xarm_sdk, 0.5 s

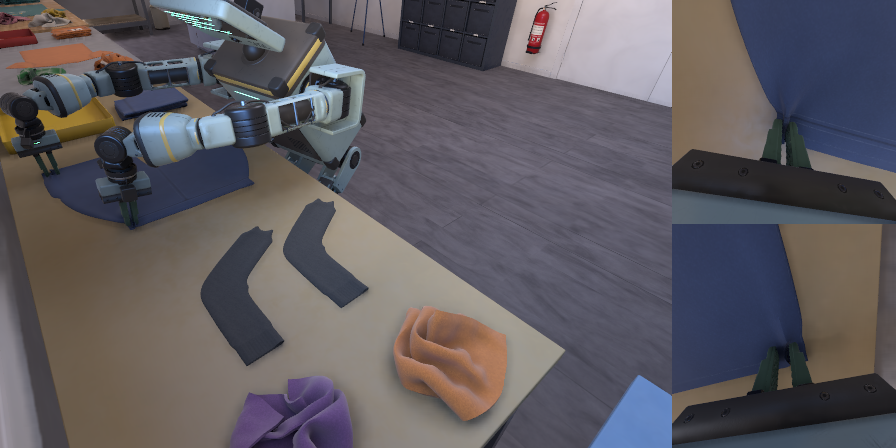R 697 -394 15, 1 0 -100, 97 -23 1, 16. L 672 45 17, 15 -3 -99, -97 21 -15, 8. Base. Camera 962 964 626, -62 -49 -61, -62 78 0
right.set_servo_cartesian([697.3, -394.5, 14.6, 179.5, -0.1, 76.7])
right.set_gripper_position(125)
left.set_servo_cartesian([671.9, 44.7, 17.3, -171.5, 0.1, -102.4])
left.set_gripper_position(60)
base.move(0.0, 0.0, 0.0)

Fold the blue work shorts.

right.set_servo_cartesian([692.9, -393.9, 10.9, 179.8, 0.2, 76.7])
right.set_gripper_position(43)
left.set_servo_cartesian([672.1, 45.0, 13.4, -171.9, 0.3, -102.4])
left.set_gripper_position(32)
base.move(-0.1, 0.1, 0.0)
